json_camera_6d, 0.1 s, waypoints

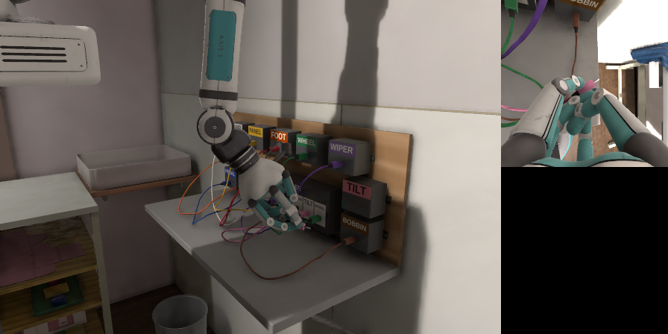R 89 112 739, 62 77 17, -24 39 -89, 12, tips 0 -14 149, -20 6 98, 9 13 147, -5 11 145, 9 3 130. Base. Camera 415, -2 -97 -24
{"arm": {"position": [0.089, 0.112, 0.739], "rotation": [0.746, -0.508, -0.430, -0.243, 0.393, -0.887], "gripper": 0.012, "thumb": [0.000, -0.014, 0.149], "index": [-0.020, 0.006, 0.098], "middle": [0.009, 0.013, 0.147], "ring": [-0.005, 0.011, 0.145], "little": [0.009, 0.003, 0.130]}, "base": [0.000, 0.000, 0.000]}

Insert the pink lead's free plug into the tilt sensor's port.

{"arm": {"position": [0.118, 0.101, 0.737], "rotation": [0.786, -0.561, -0.258, 0.047, 0.471, -0.881], "gripper": 0.000, "thumb": [0.000, -0.007, 0.145], "index": [-0.020, 0.006, 0.099], "middle": [0.009, 0.012, 0.146], "ring": [-0.003, 0.005, 0.141], "little": [0.009, 0.003, 0.130]}, "base": [0.000, 0.000, 0.000]}
